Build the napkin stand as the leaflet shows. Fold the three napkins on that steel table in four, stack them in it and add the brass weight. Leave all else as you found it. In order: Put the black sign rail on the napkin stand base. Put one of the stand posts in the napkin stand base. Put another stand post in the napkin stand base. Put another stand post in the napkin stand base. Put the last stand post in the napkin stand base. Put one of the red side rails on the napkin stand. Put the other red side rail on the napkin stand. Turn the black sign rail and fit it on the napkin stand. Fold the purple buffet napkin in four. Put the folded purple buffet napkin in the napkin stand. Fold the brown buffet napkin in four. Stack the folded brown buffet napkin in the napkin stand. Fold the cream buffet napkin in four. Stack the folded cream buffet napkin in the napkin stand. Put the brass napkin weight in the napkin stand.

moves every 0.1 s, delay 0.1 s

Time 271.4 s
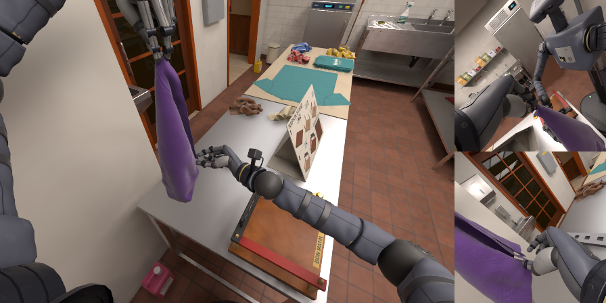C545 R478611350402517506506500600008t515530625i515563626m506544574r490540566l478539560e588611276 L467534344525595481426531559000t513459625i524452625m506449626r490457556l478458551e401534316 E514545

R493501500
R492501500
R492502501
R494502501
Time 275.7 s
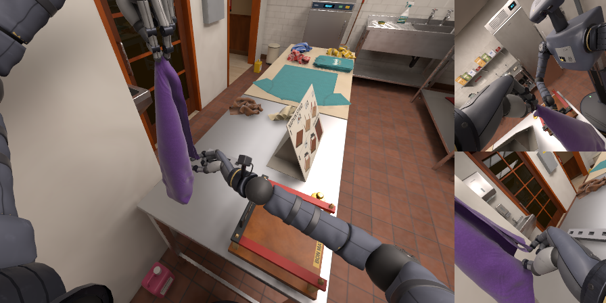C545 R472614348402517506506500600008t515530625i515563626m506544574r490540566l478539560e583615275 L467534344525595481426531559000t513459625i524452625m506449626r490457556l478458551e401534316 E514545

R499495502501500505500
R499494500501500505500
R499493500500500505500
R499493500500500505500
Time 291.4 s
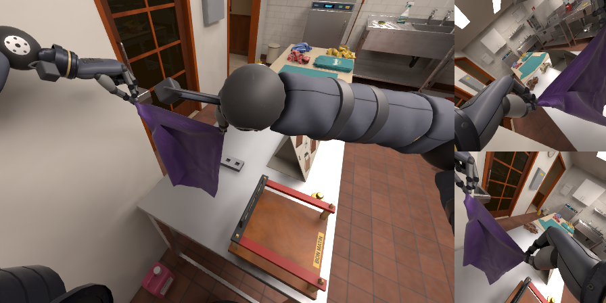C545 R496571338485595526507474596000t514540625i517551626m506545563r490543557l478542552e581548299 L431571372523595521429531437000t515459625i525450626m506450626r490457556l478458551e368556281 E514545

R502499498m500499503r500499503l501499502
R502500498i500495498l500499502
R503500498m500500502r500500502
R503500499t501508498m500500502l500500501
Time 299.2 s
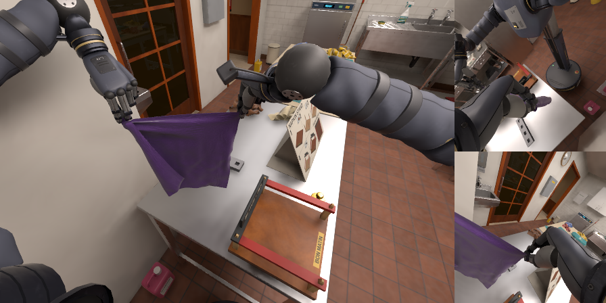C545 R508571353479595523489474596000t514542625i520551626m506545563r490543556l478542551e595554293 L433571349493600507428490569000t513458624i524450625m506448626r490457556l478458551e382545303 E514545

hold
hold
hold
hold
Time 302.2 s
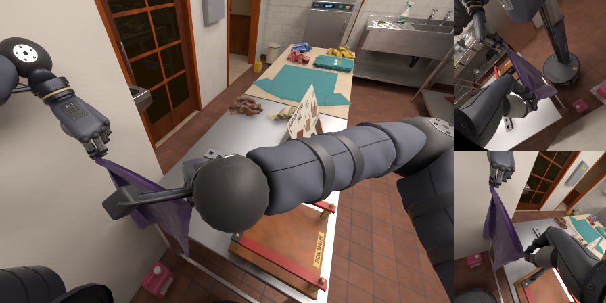C545 R480592301482598501477495597000t514543625i520552626m506545563r490543556l478542551e571555303 L414592336486599509416483551000t513458624i524450625m506448626r490457556l478458551e368556281 E514545

R500538498500502500500 L500537501501497501500
R500531499 L499531501501497500500
R500522499500501500500e498508499 L499522500
R501511499e499503499 L499511500
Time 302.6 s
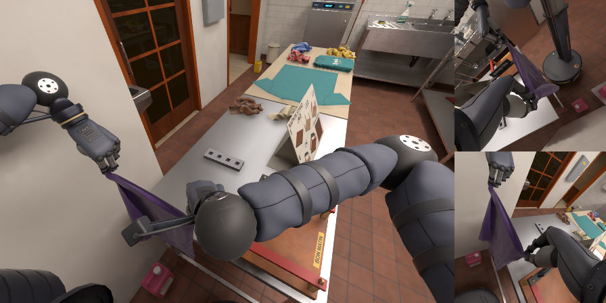C545 R480606300482598501479495598000t514543625i520552626m506545563r490543556l478542551e570564303 L413606336485598508414483547000t513458624i524450626m506448626r490457556l478458551e366558278 E514545

L500503500
R501501500
hold
hold
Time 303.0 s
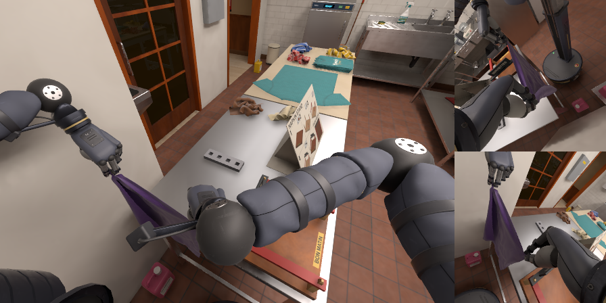C545 R480609300482598501480495598000t513543625i520552626m506545563r490543556l478542551e570566303 L413609336485598508414482547000t513458624i523452625m506448626r490457556l478458551e366559278 E514545

hold
hold
R501499500
hold
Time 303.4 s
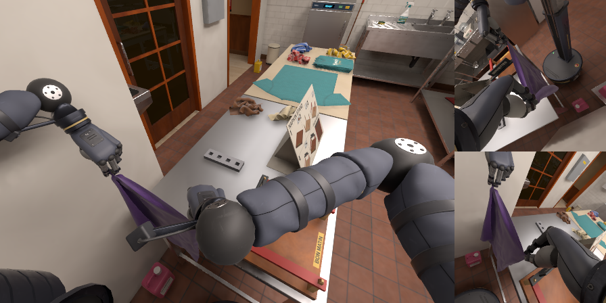C545 R480609300482598501479495598000t513543625i520552626m506545563r490543556l478542551e570566303 L413609336485598509414483547000t513458624i523452625m506448626r490457556l478458551e366559278 E514545

hold
hold
hold
hold
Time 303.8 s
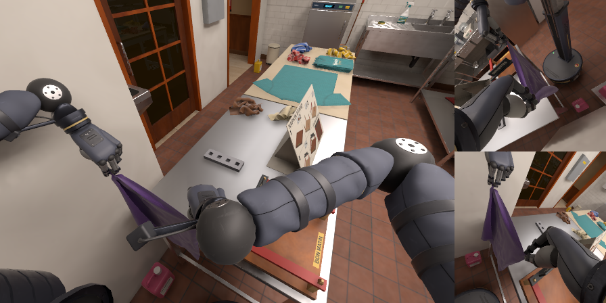C545 R480609300482598501479495598000t513543625i520552626m506545563r490543556l478542551e570566303 L413609336485598509414482547000t513458624i523452625m506448626r490457556l478458551e366559278 E514545

hold
R501501501 L501500501500499500500
R503503504500501500500 L503503504500498500500
R505505509500502500500 L505506509500498500500
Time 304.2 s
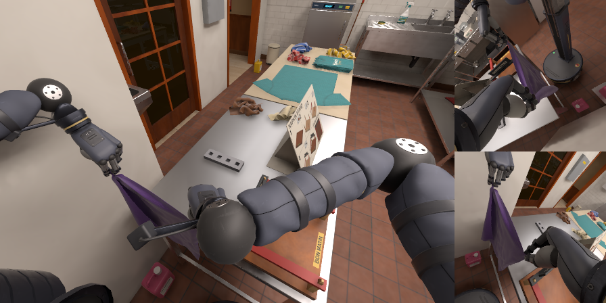C545 R480609301482598501480495598000t513543625i520552626m506545563r490543556l478542551e570566303 L413609336485598508413483546000t513458624i523452625m506448626r490457556l478458551e366559278 E514545

R508508515501502500500 L508509516500497501500
R510511520501503500500 L511511521500495500500
R512513522500503499500 L512512522500495500500
R512512522500503499500 L511512522500495500500
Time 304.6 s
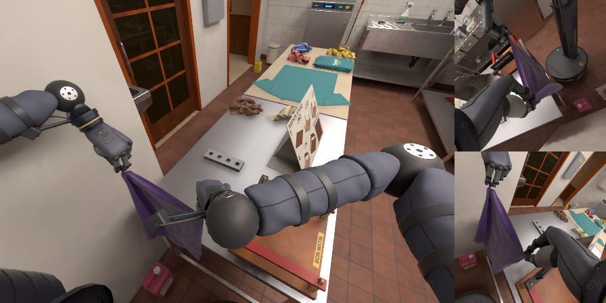C545 R484613308483598503483494598000t513543625i520551626m506545563r490543556l478542551e574568302 L417613343484598507411483541000t514457624i523452625m506448626r490457556l478458551e369558283 E514545

R511511521501503499500e512502496 L511513521501495500500e511495518
R511512520501503500500e511502496 L511512521501495500500
R511512521501503500500e511503496 L511511522501495500500
R512512521501503499500e510505496 L511513522500495500500
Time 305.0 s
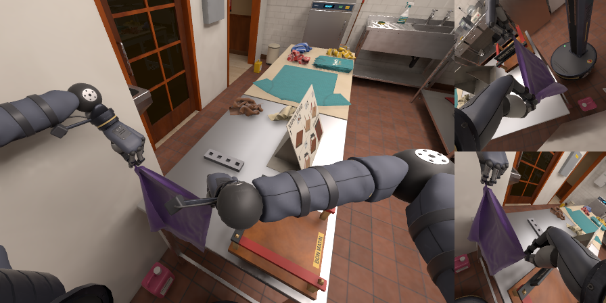C545 R489619317484599504488494599000t513543625i520551626m506545563r490543556l478542551e580569300 L422618353483598506408482535000t514457624i523452625m506448626r490457556l478458551e373557292 E514545

R512512521501503499500e510505496 L511513522500495500500
R511513521500503500500e508505496 L511514521500495500500
R510514520500503500500e506504497 L511514520501494499500
R510515520501503499500 L510515520501492499500
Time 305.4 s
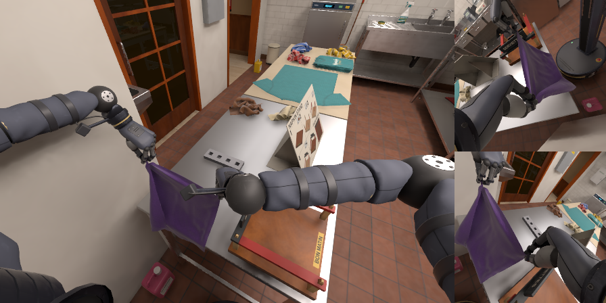C545 R494624326485599505492493599000t513543625i520551626m506545563r490543556l478542551e584571298 L427624362483598504405482527000t514457624i523452625m506448626r490457556l478458551e379557301 E514545

R510516519 L509515520501491499500
R510516519501502499500 L510516519500490499500
R511517518501503499500 L510517519500490498500
R510517518501503499500 L510517519501490498500e512504513
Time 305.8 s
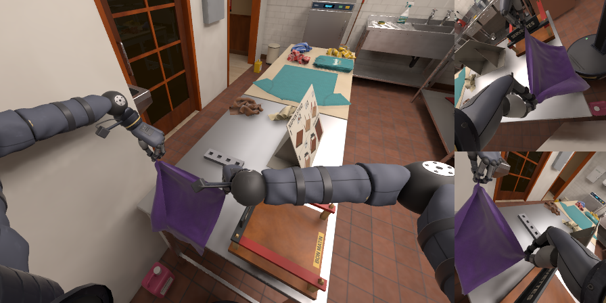C545 R498631335487599507495492600000t513543625i520551626m506545563r490543556l478542551e586574297 L431631371484599502402484514000t514457624i523452625m506448626r490457556l478458551e384560307 E514545

R509518518500502499500 L509517518501490498500t502488496
R509517518500502499500 L509517518501490499500
R510517518501503499500e499505499 L509518518500490499500
R510518518501503499500e497504500 L510518518500490498500
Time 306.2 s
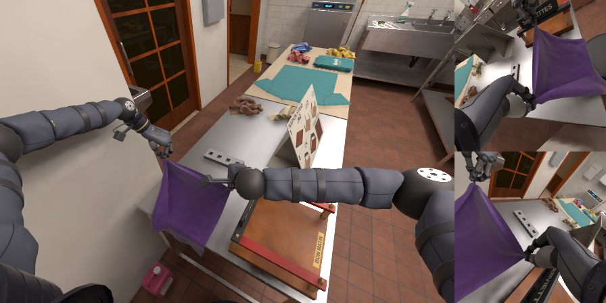C545 R503639343489599508499492600000t513543625i520551626m506545563r490543556l478542551e586578296 L435639379486599500401486499000t514457624i523452625m506448626r490457556l478458551e390562312 E514545

R509518518501502499500 L510518519501490498500
R509517517501502499500 L509517518501490499500
R508513514500502499500 L507513514500491499500
R506510510 L505510509500494499500
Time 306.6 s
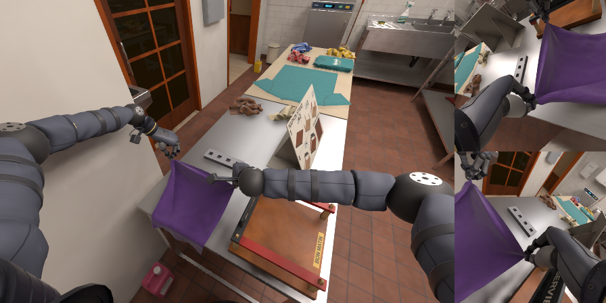C545 R507647351491599509502491600000t513543625i520551626m506545563r490543556l478542551e585580295 L440647387489599498402489484000t514457624i524452625m506448626r490457556l478458551e396567317 E514545

R503505505501501500500 L503505505
L501501501501499500500
hold
hold
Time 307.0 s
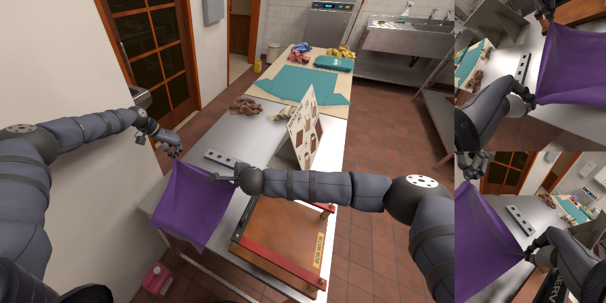C545 R508649353491599509503491600000t513543625i520551626m506545563r490543556l478542551e585582295 L441649389490599498403489480000t514457624i524452625m506448626r490457556l478458551e399569319 E514545

hold
hold
hold
hold
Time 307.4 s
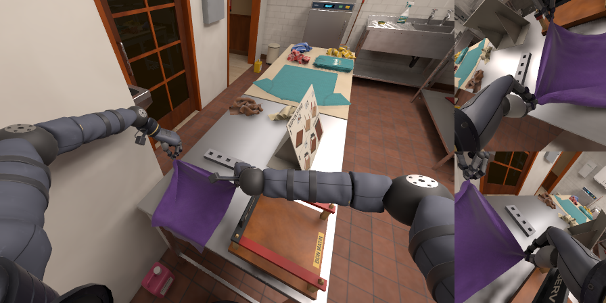C545 R508649353491599510503491600000t513543625i520551626m506545563r490543556l478542551e585582295 L441649388490599498403489480000t514457624i524452625m506448626r490457556l478458551e399569318 E514545

hold
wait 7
R501503503500500499500 L501502503500499499500
R503506506500501499500 L503505507501497497500
R505510509500502499500 L505508510501494495500
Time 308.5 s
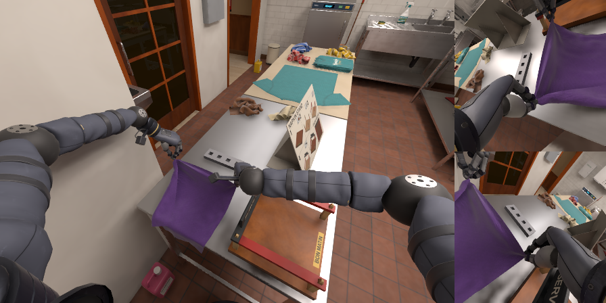C545 R508649353492599510503491600000t513543625i520551626m506545563r490543556l478542551e584582295 L441649389490599498403490479000t514457624i524452625m506448626r490457556l478458551e399570319 E514545

R506512512501502499500 L506510512502492495500
R507513514501502499500 L507510514502492494500
R507513514501502499500e494504501 L507511514502492494500
R507513514501502499500e494503501 L507511513502492494500
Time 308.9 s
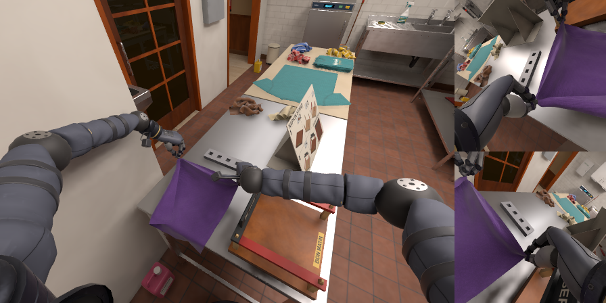C545 R511655359494599510506490599000t513543625i520551626m506545563r490543556l478542551e583584295 L444653395499600500405499468000t514457624i524452625m506448626r490457556l478458551e402574320 E514545

R507514513501502499500 L506510513503492494500
R507514513501502498500 L506510513503493494500
R507514513502502498500 L506511513503493494500
R507513513502502498500 L507511513504492493500
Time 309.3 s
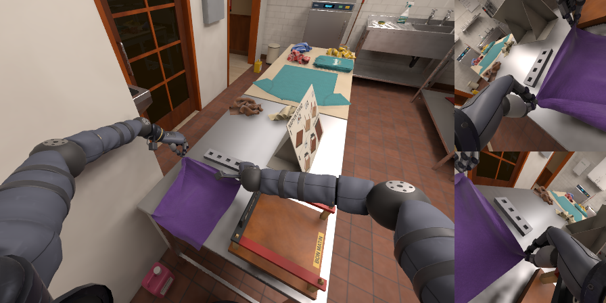C545 R514661365496599512509488599000t513543625i520551626m506545563r490543556l478542551e580587296 L447658401508600504410509457000t515457624i524451625m506449626r490457556l478458551e406581321 E514545

R507514512502502498500 L506510512505492492500e507522497
R506514512502502498500 L506509511505493492500e508523495
R506514513502502498500 L505510511505492493500e510522497
R506515513502503498500 L506510512505492493500e513520497
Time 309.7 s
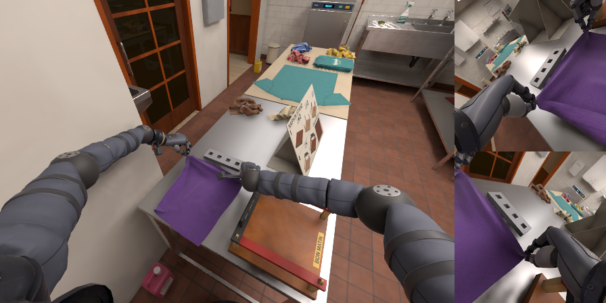C545 R517667371500599515511485598000t513543625i520551626m506545563r490543556l478542551e576590295 L450662407519597512417522449000t515457624i524451625m506449626r490457556l478458551e411589320 E514545

R506515511 L506511511505493493500e516519498
R507513509501502498500 L505509510504494495500e515515499
R505509507 L504506507503496497500
R502504504 L502503503502498498500
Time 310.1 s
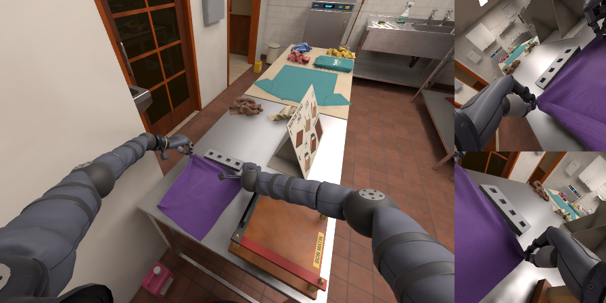C545 R520673375503599516514483598000t513543625i520551626m506545563r490543556l478542551e571594295 L453666411526595520425533442000t515457624i524451625m506449626r490457556l478458551e417597319 E514545

hold
hold
hold
hold
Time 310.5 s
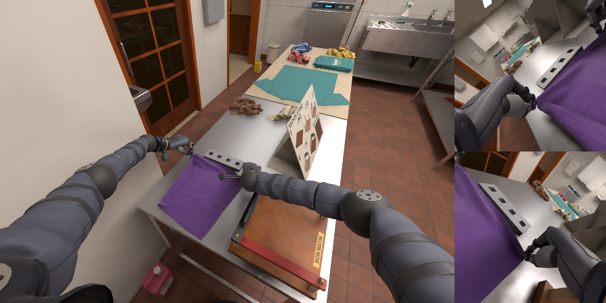C545 R520673376503599517514483598000t513543625i520551626m506545563r490543556l478542551e570594295 L453667412527594521426534442000t515457624i524451625m506449626r490457556l478458551e418598319 E514545

Lt501489496
Lt501497498i500498500m500499498r500501502l500501501
Lt500513500i502485502m501485500r500502506l501501503
Lt500520501i500480501m500482500r500504507l501502507
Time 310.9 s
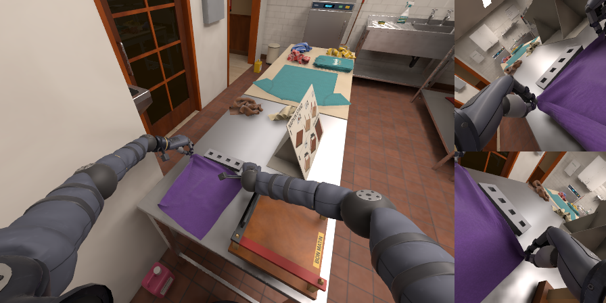C545 R520673376503599517514483598000t513543625i520551626m506545563r490543556l478542551e570594295 L453667412527594521426534442000t515457624i524449625m506448625r490457557l478459551e418598318 E514545

Lt500525500i501477500m500478500r500502507l500501505
Lt500516500i499485499m500487500r500501505
Lr500500502l500500502
Lr500500502
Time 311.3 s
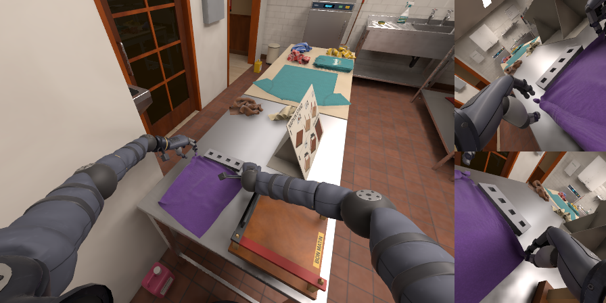C545 R520673376503599517514483598000t513543625i520551626m506545563r490543556l478542551e570594295 L453667412527594521426534442038t515480624i525427626m506426625r490460565l478460557e418598318 E514545

Lr500500501
Ll500500501
hold
L500499500
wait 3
L501499500
hold
L500499500
hold
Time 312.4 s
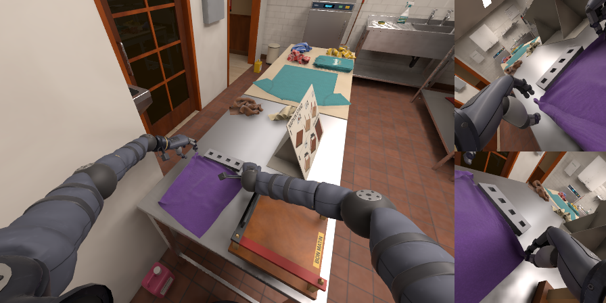C545 R520673376503599517514483598000t513543625i520551626m506545563r490543556l478542551e570594295 L453666412527594521426534442043t515483624i524424625m507424625r490460566l478460559e418598319 E514545

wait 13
L498496493498498501500t500508500i500492500m500491500
L497491485497497502500t500516500i500483500m500483500
L494487475497496504500t500517500i500483500m500483500
L494485468496495504500t500511500
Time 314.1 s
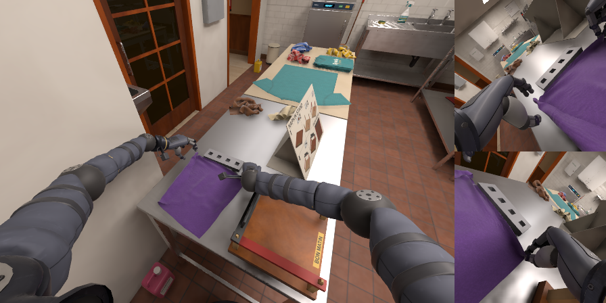C545 R520673376503599517514483598000t513543625i520551626m506545563r490543556l478542551e569594295 L452665409525595520427532440058t515490625i524416626m507416626r490460566l478460559e409596315 E514545

L494484465496495504500
L496484464495495505500
L496486463494495505500e473456492
L496490462494494504500
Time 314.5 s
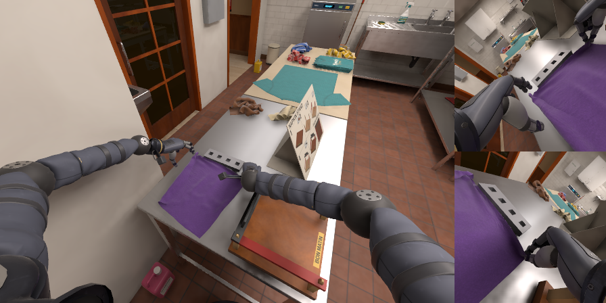C545 R520673376503599517514483598000t513543625i520551626m506545563r490543556l478542551e570594295 L449659395516597516430522432080t515501625i524406625m507406625r490460566l478460559e391583309 E514545

L497496464495494504500
L498501468495495503500
L499503469495496502500
L498505465494495503500
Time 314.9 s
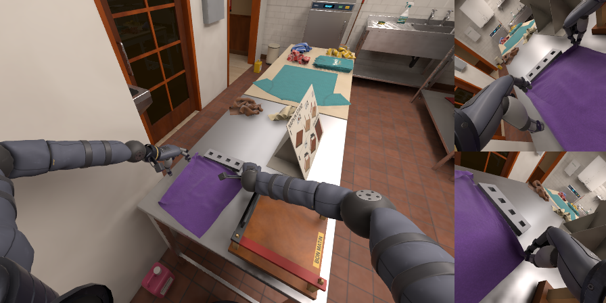C545 R520673376503599517514483598000t513543625i520551626m506545563r490543556l478542551e570594295 L447656381510599511434515426080t515501625i524406625m507406625r490460566l478460559e384567307 E514545

L497506462495494504500
L497506461495494504500
L498505463495494504500
L499504471496495503500
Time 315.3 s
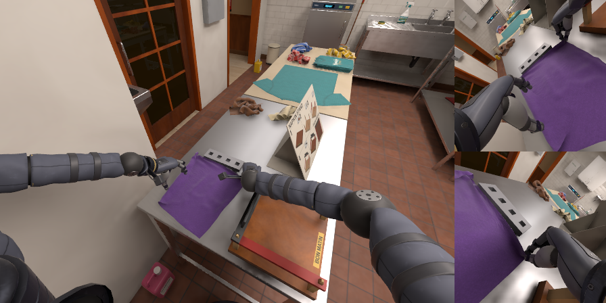C545 R520673376503599517514483598000t513543625i520551626m506545563r490543556l478542551e570594295 L446658365504600505440506420080t515501625i524406625m507406625r490460566l478460559e378569298 E514545

L500503479497497502500
L500502489
hold
L500501500500500500500
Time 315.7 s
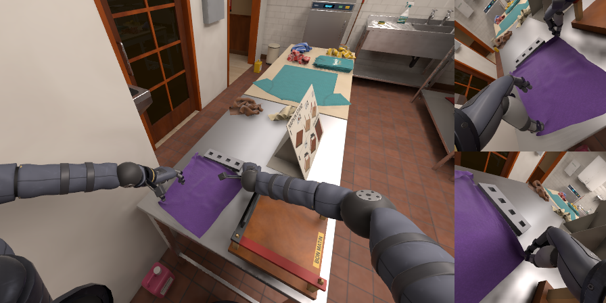C545 R520673376503599517514483598000t513543625i520551626m506545563r490543556l478542551e570594295 L445659354500600500445500417080t515501625i524406625m507406625r490460566l478460559e375570294 E514545

hold
hold
hold
Lt500501500i498498500m499508499
Lt500505500i496494500m498524491
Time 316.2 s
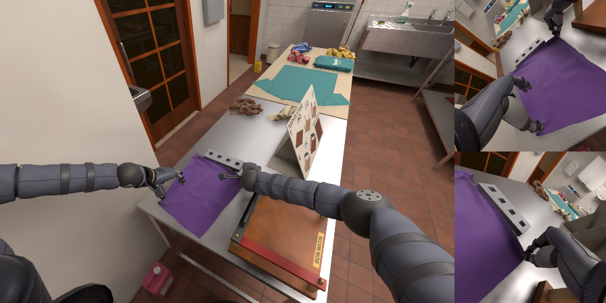C545 R520673376503599517514483598000t513543625i520551626m506545563r490543556l478542551e570594295 L445660354500600500445500417080t515501625i524406625m507406625r490460566l478460559e375570294 E514545

Lt500509499i493491499m499544471
Lt500510498i493492498m500540457
Lm502523464
Li498498499
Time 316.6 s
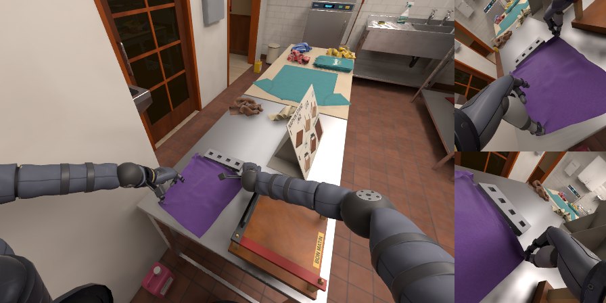C545 R520673376503599517514483598000t513543625i520551626m506545563r490543556l478542551e570594295 L445660354500600500445500417071t515509624i517396625m505450597r490460566l478460559e375570294 E514545

Lm500502493
Lm500501495
hold
hold
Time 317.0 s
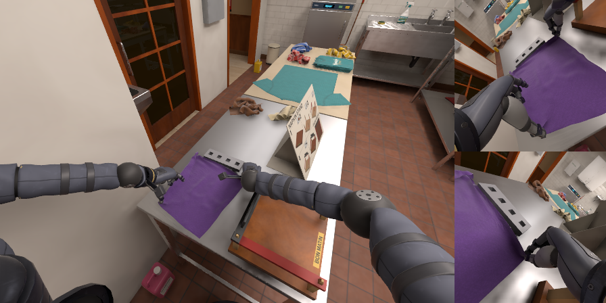C545 R520673376503599517514483598000t513543625i520551626m506545563r490543556l478542551e570594295 L445660354500600500445500417072t515512623i515394624m506457577r490460566l478460559e375570294 E514545

hold
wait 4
Lt500487502i500513502
L500501499t500482502i500518502
L500502499t500484501i500516501
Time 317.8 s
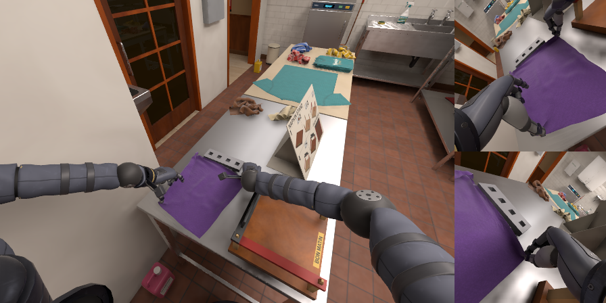C545 R520673376503599517514483598000t513543625i520551626m506545563r490543556l478542551e570594295 L445660354500600500445500417061t515506624i515402625m506457575r490460566l478460559e375570294 E514545

L501503499t500488500i500512500
L501503499t500488500i500512500
L500503499t500486500i500512500
L500503499t500488500i500512500
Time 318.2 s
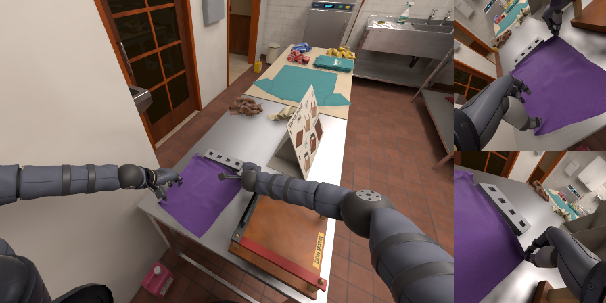C545 R520673376503599517514483598000t513543625i520551626m506545563r490543556l478542551e570594295 L445661353500600500445500417038t515490624i515418625m506457575r490460566l478460559e375571294 E514545

L501503499t500491500i500511500
L501503499t500492500i500505500
L500503499t500498500i500504500
L500503499t500497500
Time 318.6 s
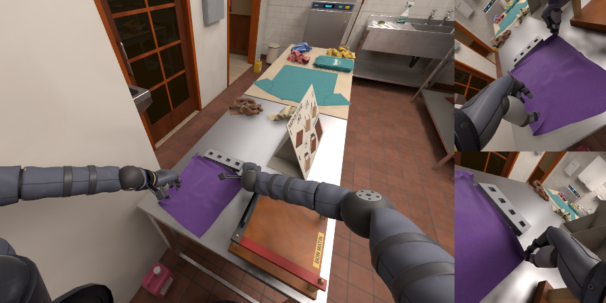C545 R520673376503599517514483598000t513543625i520551626m506545563r490543556l478542551e570594295 L445662353500600500445500417018t515477625i515431626m506457574r490460566l478460559e375571295 E514545

L500502499t500496499i500507499m500499499r500500499l501500500
L500502499t500498500i499501500m500499500r500499500l501501501
L500503499
L501503499i500498500
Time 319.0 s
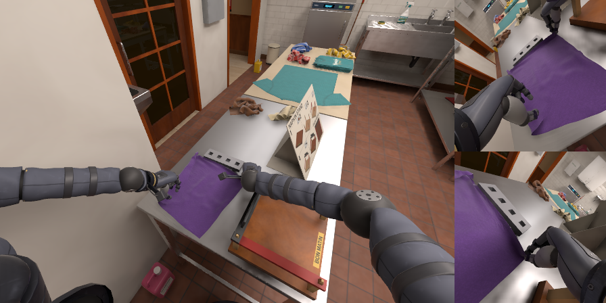C545 R520673376503599517514483598000t513543625i520551626m506545563r490543556l478542551e570594295 L445664352500600500445500417013t515473624i515434625m506456574r490460566l479461559e376572295 E514545

L501503499
L500503499
L500503499
L501502499
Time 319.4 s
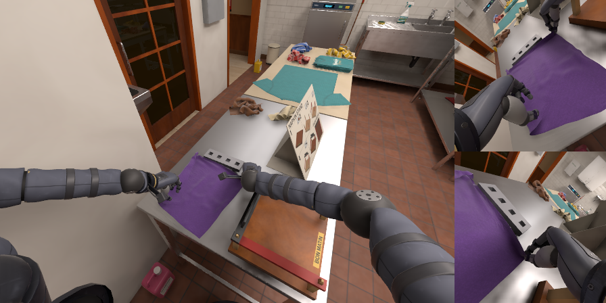C545 R520673376503599517514483598000t513543625i520551626m506545563r490543556l478542551e570594295 L445665352500600500445500417014t515474625i515433625m506456574r490459566l479461560e376573295 E514545

L501501499
hold
hold
L500500500
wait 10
L501502500500496500500
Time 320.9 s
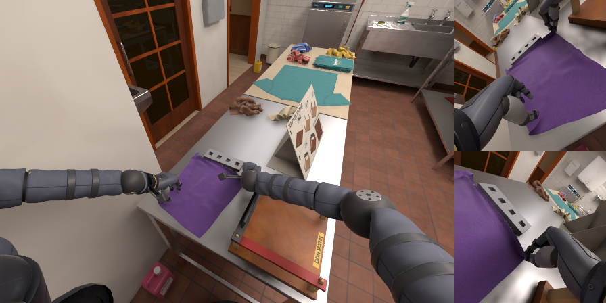C545 R520673376503599517514483598000t513543625i520551626m506545563r490543556l478542551e570594295 L445666352500600500445500417014t515474625i515433625m506456574r490459566l479461560e376573295 E514545

L502504500500492500500
L503505500500488500500
L504506501500485500500
L504508501500484500500
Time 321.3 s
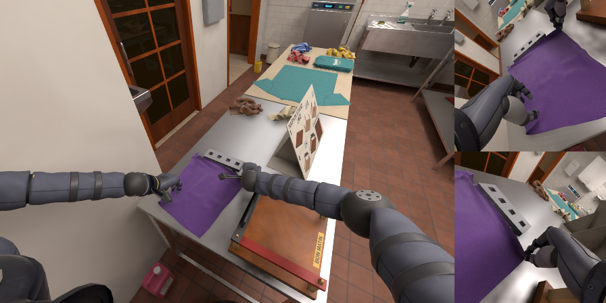C545 R520673376503599517514483598000t513543625i520551626m506545563r490543556l478542551e570594295 L446667352500600500452500413014t515474625i515433625m506456574r490459566l479461560e377575295 E514545

L504508502501483501500
L504508502500483501500
L504507501500484500500
L502507500500488500500e507506507
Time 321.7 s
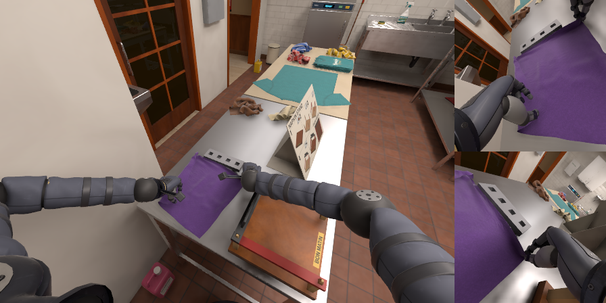C545 R520673376503599517514483598000t513543625i520551626m506545563r490543556l478542551e570594295 L448670353500600500475500403014t515474625i515433625m506456574r490459566l479461560e380581297 E514545

L502506500500493500500e506504506
L501505501500496500500
L500504500
L500504500
